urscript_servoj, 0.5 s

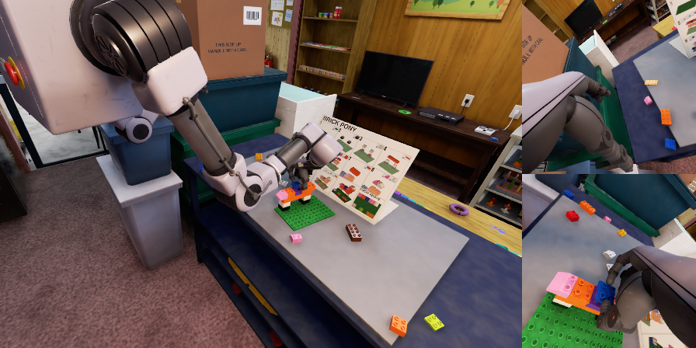R joints 20 7 84 39 -86 -59, 535 -226 110, -1 0 -100, 48 88 0, 15, tips 16 25 108, 23 65 110, 5 44 71, -11 40 63, -27 38 57. L joints 20 1 131 2 -114 1, 470 275 352, 0 0 -100, -100 0 0, 96, tips 15 12 123, 26 -105 124, 5 -106 125, -16 -106 122, -40 -102 103. Torso joints 700. Base. Camera -163 -605 642, 66 52 -53, 65 -76 5
servoj([0.3497, 0.1214, 1.4625, 0.6845, -1.4953, -1.0370]) # right
rq_move(215) # right
set_thumb([0.016, 0.025, 0.108]) # right
set_index([0.023, 0.065, 0.110]) # right
set_middle([0.005, 0.044, 0.071]) # right
set_ring([-0.011, 0.040, 0.063]) # right
set_little([-0.027, 0.038, 0.057]) # right
servoj([0.3569, 0.0262, 2.2801, 0.0274, -1.9907, 0.0186]) # left
rq_move(0) # left
set_thumb([0.015, 0.012, 0.123]) # left
set_index([0.026, -0.105, 0.124]) # left
set_middle([0.005, -0.106, 0.125]) # left
set_ring([-0.016, -0.106, 0.122]) # left
set_little([-0.040, -0.102, 0.103]) # left
set_torso([0.700])
set_base([0.000, 0.000, 0.0000])

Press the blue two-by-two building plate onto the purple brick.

servoj([0.3486, 0.1239, 1.4634, 0.6872, -1.4955, -1.0372]) # right
rq_move(221) # right
set_index([0.022, 0.064, 0.109]) # right
set_base([0.000, 0.000, 0.0002])
